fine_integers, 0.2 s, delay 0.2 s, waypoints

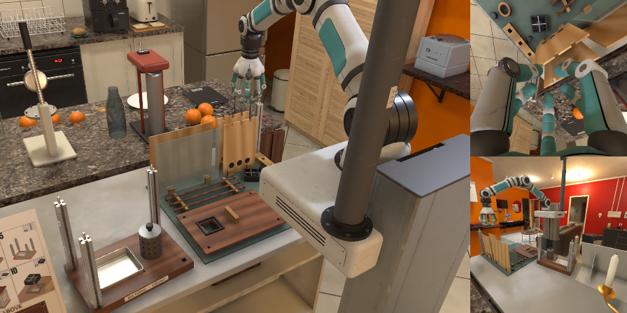R 715 -130 314, 0 0 -100, 100 2 0, 38, tips 0 -27 146, 26 -8 146, 16 22 146, -16 22 147, -26 -8 147. Base. Camera -428 679 935, 70 -47 -53, -53 -84 5
71476,-12981,31432,-21964,-22415,-20,3786,0,-2681,14644,2560,-802,14642,1615,2186,14637,-1582,2163,14677,-2553,-816,14688,0,0,0

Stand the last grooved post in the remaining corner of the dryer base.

76119,-21115,31377,-22011,-22463,-24,3688,0,-2591,14621,2552,-884,14724,1610,2170,14719,-1596,2167,14673,-2567,-810,14685,61,27,-3
